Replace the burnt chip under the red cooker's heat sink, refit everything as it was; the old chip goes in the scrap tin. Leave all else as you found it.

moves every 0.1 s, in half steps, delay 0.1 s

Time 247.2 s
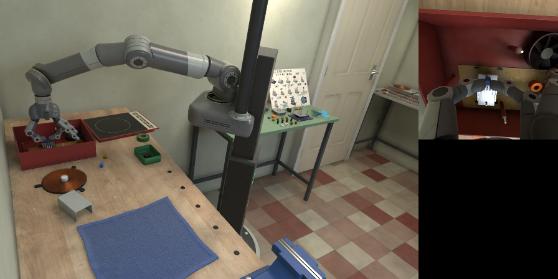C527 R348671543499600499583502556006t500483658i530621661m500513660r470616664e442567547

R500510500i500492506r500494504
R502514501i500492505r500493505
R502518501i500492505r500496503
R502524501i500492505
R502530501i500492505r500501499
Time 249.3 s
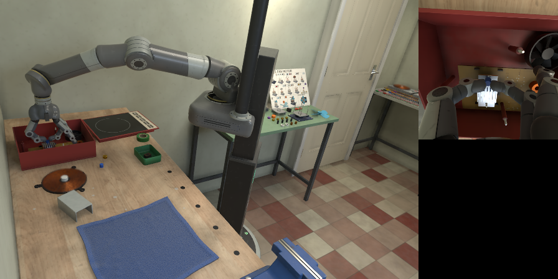C527 R348672543498600500583501556007t500484657i530601673m500514659r470600674e441569546

R502496501t500508496m500487494
R500492500t500508496m500489494r500498501
Rt500507496m500490494r500496502
Rm500491495
Rr500497501
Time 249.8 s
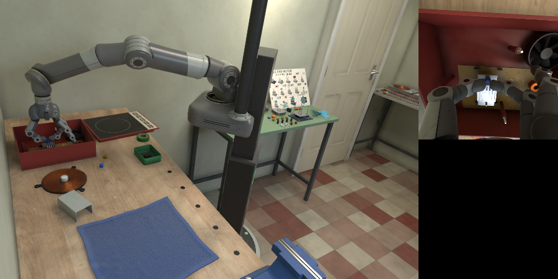C527 R348671543499600499583501556006t500483659i530597675m500513660r470597675e442568547

hold
Rt500505497i500499501m500493496
Rt500502499m500498499
Rt500499500i500500499m500501500r500501500
Rt500497500i500500499m500502500
Rt500496500i500500499m500504500
Rt500495499i500501500m500505499
Rt500495499i500514493m500507498r500514492
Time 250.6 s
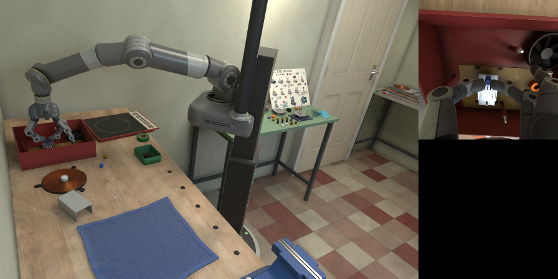C527 R348671543499600499583502556010t500482659i530596675m500514662r470595676e442567547

Ri500516491m500505499r500517490
Ri500520488r500518489
Ri500516489r500516489
Ri500512491r500513490
Rr500509493
